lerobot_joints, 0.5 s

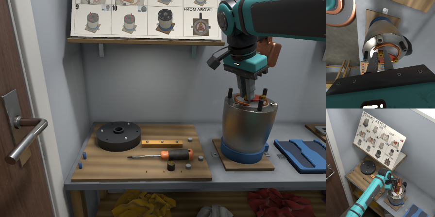R joints -26 -22 116 -19 81 75, 442 103 225, 23 -25 -94, 73 68 0, 16. Base. Camera -226 185 451, 89 22 -41, 25 -97 3
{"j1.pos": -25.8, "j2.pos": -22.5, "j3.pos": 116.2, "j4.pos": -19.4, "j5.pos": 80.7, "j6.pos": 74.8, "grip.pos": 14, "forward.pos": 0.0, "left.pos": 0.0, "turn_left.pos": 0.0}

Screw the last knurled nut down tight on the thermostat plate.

{"j1.pos": -25.9, "j2.pos": -22.3, "j3.pos": 116.1, "j4.pos": -19.4, "j5.pos": 81.1, "j6.pos": 75.8, "grip.pos": 28, "forward.pos": 0.0, "left.pos": 0.1, "turn_left.pos": 0.0}
